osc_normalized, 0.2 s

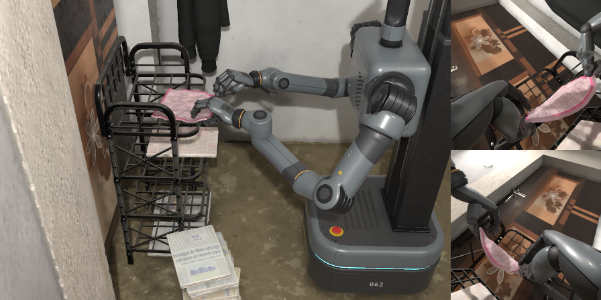R 566 -208 606, 79 31 -54, 49 21 84, 0, tips 15 40 123, 24 50 125, 6 44 123, -13 47 121. L 615 -46 616, 73 -29 -61, -57 24 -79, 24, tips 17 -25 123, 25 -65 125, 6 -65 125, -14 -65 121. Camera 468 1401 1544, 4 -80 -59, -100 -4 -1

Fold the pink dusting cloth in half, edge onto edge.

[0.000, 0.000, 0.000, 0.000, 0.000, 0.000, 1.00, 0.000, 0.000, 0.000, 0.000, 0.000, 0.000, 0.000, 0.000, 0.000, 0.000, 0.000, 0.000, -0.013, 0.007, -0.012, 0.000, 0.000, 0.000, 0.68, 0.000, -0.014, 0.000, -0.002, 0.023, 0.000, 0.000, 0.020, 0.000, 0.002, 0.023, 0.000]
